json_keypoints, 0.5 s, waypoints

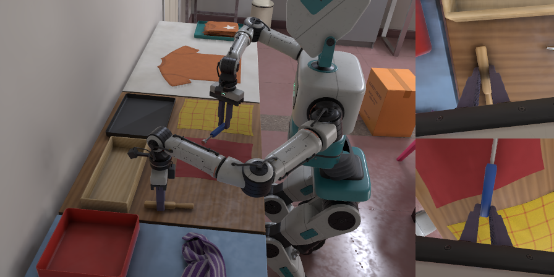R 394 -35 63, 0 0 -100, 91 -41 0, 19. L 529 414 15, 0 0 -100, 18 -98 0, 19. Base. Camera 247 1343 964, 12 -81 -58, -98 -19 5
{"right": {"points": [394.1, -34.6, 182.9, 376.2, -27.0, 62.9, 411.8, -42.8, 62.9]}, "left": {"points": [528.6, 414.0, 134.7, 532.4, 395.2, 14.7, 525.2, 433.3, 14.7]}, "base": [0.0, 0.0, 0.000]}

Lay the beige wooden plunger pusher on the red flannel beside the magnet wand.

{"right": {"points": [397.8, -33.6, 182.8, 387.6, -34.7, 62.8, 407.5, -33.7, 62.8]}, "left": {"points": [528.3, 414.2, 135.0, 530.6, 404.4, 15.0, 526.9, 424.1, 15.0]}, "base": [-0.2, 0.0, 0.000]}
